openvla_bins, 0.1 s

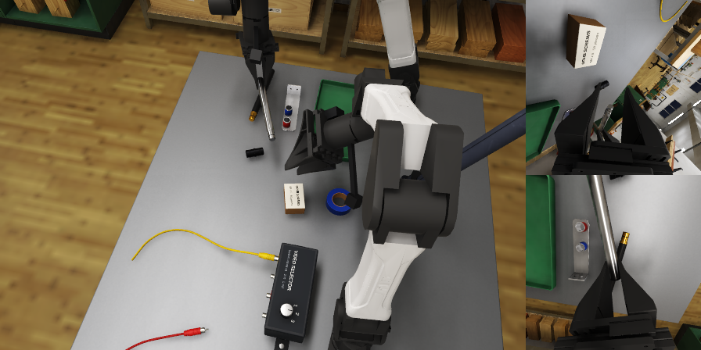R -4 -210 956, 4 72 69, -99 13 -8, 15. L 65 -13 831, -74 23 64, -68 -23 -70, 36. Camera 787, 0 -53 -85

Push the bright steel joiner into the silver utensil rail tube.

121 118 137 128 132 135 17 128 129 127 128 128 128 123
